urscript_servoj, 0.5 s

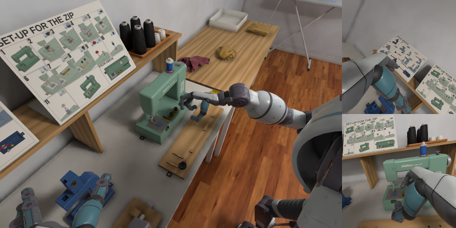R joints 28 25 -34 127 16 -55 61, 581 63 175, 18 68 -71, 97 -1 23, 29, tips 24 24 133, 25 92 135, 9 55 93. L joints 5 25 67 139 58 -71 68, 420 598 455, 87 -37 -32, -42 -90 -9, 119, tips 21 13 152, 30 -130 154, 6 -130 154. Torso joints 513. Base. Camera 160 566 850, 50 -48 -72, -68 -73 1
servoj([0.4953, 0.4337, -0.6020, 2.2189, 0.2865, -0.9548, 1.0561]) # right
rq_move(193) # right
set_thumb([0.024, 0.024, 0.133]) # right
set_index([0.025, 0.092, 0.135]) # right
set_middle([0.009, 0.055, 0.093]) # right
servoj([0.0876, 0.4351, 1.1772, 2.4222, 1.0137, -1.2442, 1.1782]) # left
rq_move(0) # left
set_thumb([0.021, 0.013, 0.152]) # left
set_index([0.030, -0.130, 0.154]) # left
set_middle([0.006, -0.130, 0.154]) # left
set_torso([0.513])
set_base([0.000, 0.000, 0.0000])

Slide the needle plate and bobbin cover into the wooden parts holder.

servoj([0.5648, 0.3802, -0.7112, 1.9956, 0.2642, -0.7936, 0.9299]) # right
set_index([0.024, 0.092, 0.135]) # right
servoj([0.0877, 0.4349, 1.1781, 2.4225, 1.0147, -1.2441, 1.1782]) # left
